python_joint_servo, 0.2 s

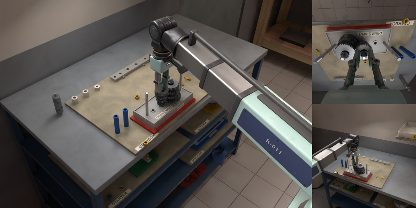R joints 11 99 105 105 0 -99 -12, 700 -121 140, 0 1 -100, -2 100 1, 22. Torso joints 614. Base. Camera 125 540 826, 50 -55 -66, -73 -68 1
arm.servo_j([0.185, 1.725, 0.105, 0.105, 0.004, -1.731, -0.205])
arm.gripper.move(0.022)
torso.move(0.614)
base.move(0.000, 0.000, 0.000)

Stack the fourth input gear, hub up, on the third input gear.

arm.servo_j([0.185, 1.725, 0.105, 0.105, 0.004, -1.731, -0.213])
arm.gripper.move(0.036)
